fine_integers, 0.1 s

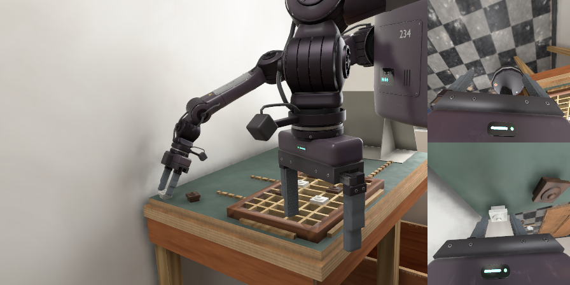R 704 -361 54, 45 22 -87, -44 90 0, 49. L 476 373 237, 0 0 -100, 31 -95 0, 110. Base. Camera 655 824 462, -10 -97 -22, -99 12 -8
70382,-36114,5405,-5920,25622,1648,4875,47640,37260,23661,31015,4967,-61,11000,0,0,0

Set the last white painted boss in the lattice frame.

70350,-36107,5354,-5914,25626,1630,988,47674,37256,23643,31018,4968,-68,11000,-8,7,3
